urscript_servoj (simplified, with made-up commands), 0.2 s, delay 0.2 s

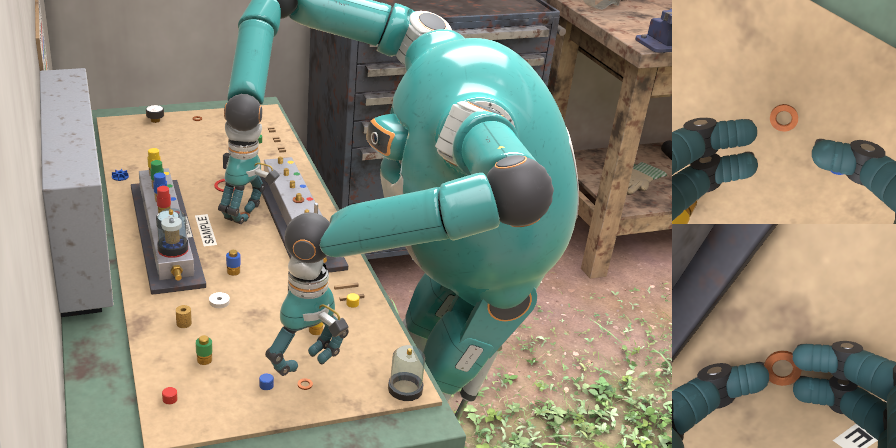R joints 118 38 -109 101 103 -58 25, 436 -30 9, 0 0 -100, 57 82 0, 14, tips 0 -18 129, 12 13 131, -12 13 131. L joints 124 113 -128 113 -83 69 51, 344 492 50, 0 0 -100, 84 54 0, 32, tips 0 26 129, 12 -24 130, -12 -24 130. Torso joints 457. Base. Camera 444 1580 973, -11 -85 -52, -99 10 5
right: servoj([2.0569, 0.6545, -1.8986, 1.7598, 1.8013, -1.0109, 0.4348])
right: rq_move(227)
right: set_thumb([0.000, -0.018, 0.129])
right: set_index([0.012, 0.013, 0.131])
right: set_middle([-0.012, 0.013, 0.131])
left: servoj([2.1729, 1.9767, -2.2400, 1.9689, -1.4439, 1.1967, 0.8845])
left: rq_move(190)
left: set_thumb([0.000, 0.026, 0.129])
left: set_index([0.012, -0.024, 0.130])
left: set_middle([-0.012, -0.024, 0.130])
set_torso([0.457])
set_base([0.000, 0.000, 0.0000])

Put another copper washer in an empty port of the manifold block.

right: servoj([2.1237, 0.7039, -1.8943, 1.8171, 1.8504, -1.0322, 0.4830])
right: rq_move(255)
right: set_thumb([0.000, -0.016, 0.128])
right: set_index([0.012, 0.011, 0.130])
right: set_middle([-0.012, 0.010, 0.130])
left: servoj([2.1693, 1.9713, -2.2442, 1.9669, -1.4428, 1.1917, 0.8851])
left: set_thumb([0.000, 0.025, 0.129])
set_torso([0.458])
